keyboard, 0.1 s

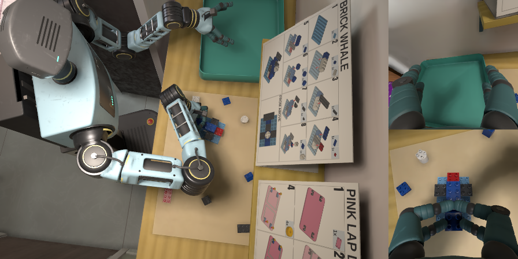R 24 1068 277, 49 85 -20, -38 0 -92, 0, tips 19 -6 109, 19 7 109, -19 18 110, -19 -18 110. L 114 871 596, 87 47 17, 4 28 -96, 112, tips 19 66 131, 19 -66 131, -19 -66 131, -19 66 131. Base. Camera 1147, -1 97 23, 100 1 0

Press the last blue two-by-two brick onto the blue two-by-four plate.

-
